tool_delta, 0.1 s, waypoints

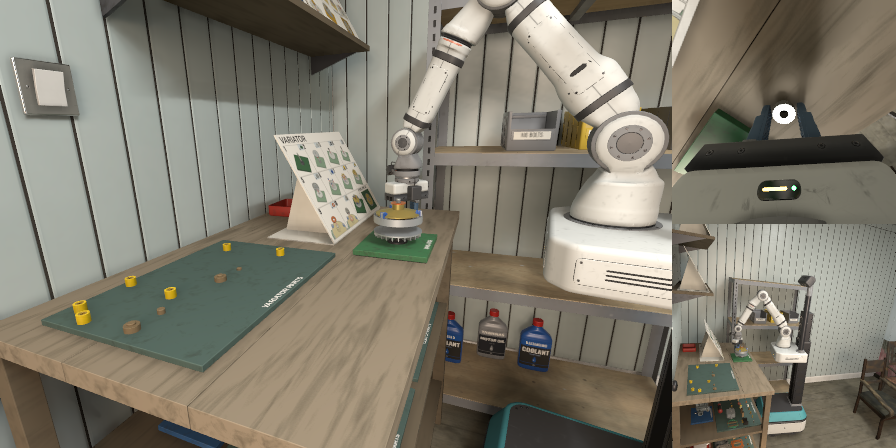R 187 263 945, 1 100 0, 90 -1 43, 36. Base. Camera 1117, -1 26 97, 100 2 0

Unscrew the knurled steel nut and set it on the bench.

R500500500500500500508 B500500500
